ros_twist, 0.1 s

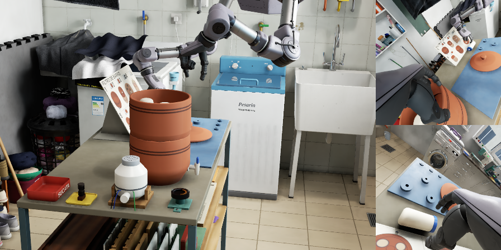R 427 -261 114, 15 -6 -99, -64 75 -14, 66, tips 15 6 125, 24 87 126, 5 87 126, -11 40 66, -27 38 59. L 514 348 372, 0 0 -100, -51 86 0, 36, tips 15 -11 124, 24 -81 126, 5 -43 74, -11 -40 66, -27 -37 60. Base. Camera 1310 2031 754, -40 -87 -29, -91 41 2

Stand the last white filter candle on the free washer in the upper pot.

right_twist: {linear: {x: -0.062, y: 0.024, z: -0.094}, angular: {x: -0.16, y: 0.02, z: 0.83}}
right_gripper: {position: 0.066}
right_thumb: {thumb_x: 0.000, thumb_y: 0.000, thumb_z: 0.000}
right_index: {index_x: 0.000, index_y: 0.000, index_z: 0.000}
right_middle: {middle_x: 0.000, middle_y: 0.000, middle_z: 0.000}
right_ring: {ring_x: 0.000, ring_y: 0.000, ring_z: 0.000}
right_little: {little_x: 0.000, little_y: 0.000, little_z: 0.000}
left_twist: {linear: {x: 0.000, y: 0.000, z: 0.000}, angular: {x: 0.00, y: 0.00, z: 0.00}}
left_gripper: {position: 0.036}
left_thumb: {thumb_x: 0.000, thumb_y: 0.000, thumb_z: 0.000}
left_index: {index_x: 0.000, index_y: 0.000, index_z: 0.000}
left_middle: {middle_x: 0.000, middle_y: 0.000, middle_z: 0.000}
left_ring: {ring_x: 0.000, ring_y: 0.000, ring_z: 0.000}
left_little: {little_x: 0.000, little_y: 0.000, little_z: 0.000}
cmd_vel: {linear: {x: 0.000, y: 0.000}, angular: {z: 0.00}}
